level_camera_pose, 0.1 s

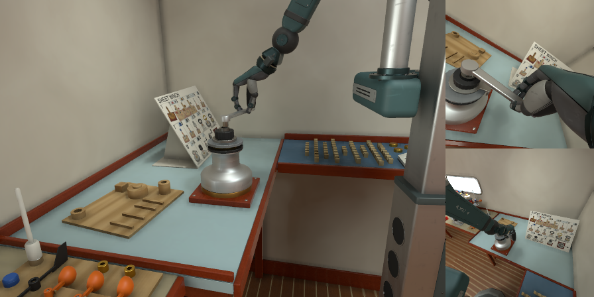R 59 170 951, -9 99 -7, -85 -3 53, 15, tips 14 30 124, 20 59 126, 4 60 126. Base. Camera 408, -1 30 95, 100 4 0
R515543488491599493415497553015t500500500i500500500m500500500 B500500500

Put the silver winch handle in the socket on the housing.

R515543488491599493416496553000t503520493i500485494m500492497
